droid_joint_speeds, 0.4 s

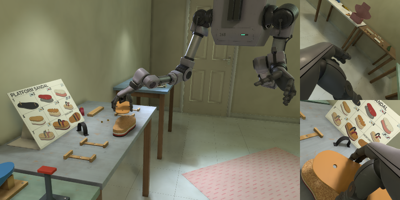R joints 6 12 84 -13 -61 50, 510 -423 126, 5 3 -100, 73 -69 2, 82, tips 15 0 125, 25 95 125, 5 98 126, -12 43 55, -28 40 51. L joints -22 -7 139 -25 -58 101, 407 310 352, 84 -29 -45, -22 -95 20, 96, tips 15 12 123, 26 -105 124, 5 -106 125, -16 -106 122, -40 -102 103. Torso joints 626. Base. Camera 1350 545 526, -72 -65 -26, -68 74 3

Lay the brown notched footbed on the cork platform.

[0.33, -0.24, -0.85, -0.58, 0.19, 0.79, 0.30, 0.000, 0.000, 0.000, 0.000, 0.000, 0.000, 0.000, 0.000, 0.000, 0.000, 0.000, 0.000, 0.000, 0.000, 0.000, 0.00, 0.00, 0.00, 0.00, 0.00, 0.00, 0.00, 0.000, 0.000, 0.000, 0.000, 0.000, 0.000, 0.000, 0.000, 0.000, 0.000, 0.000, 0.000, 0.000, 0.000, 0.000, 0.000, 0.000, 0.000, 0.000]
